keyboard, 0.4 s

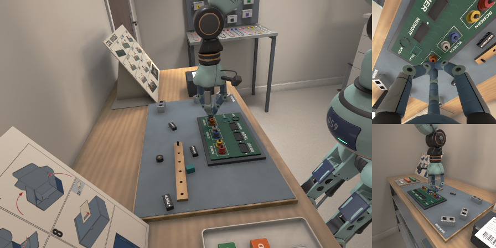R 46 341 621, 0 100 -1, -97 0 -25, 1, tips 0 -7 146, 8 4 146, -9 4 146. Base. Camera 417, -5 52 85, 100 9 0

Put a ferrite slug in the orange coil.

> d2 f3 w1 x1
